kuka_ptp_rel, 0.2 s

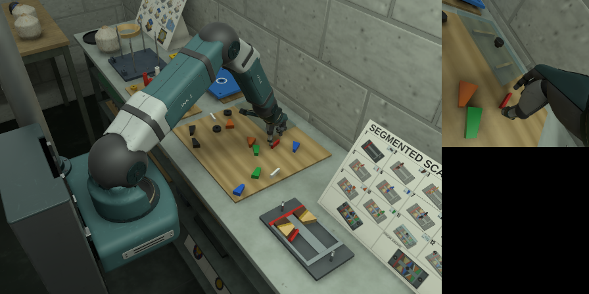R joints -20 62 87 -5 -3, 662 236 47, 1 -3 -100, 93 38 0, 33, tips 15 14 124, 15 80 126, 6 44 74. Torso joints 789. Base. Camera -55 -600 939, 38 65 -65, 86 -52 -2

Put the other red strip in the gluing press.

PTP_REL {A1 0.04, A2 0.36, A3 -0.25, A4 -0.11, A5 -0.03}
GRIP(33.1)
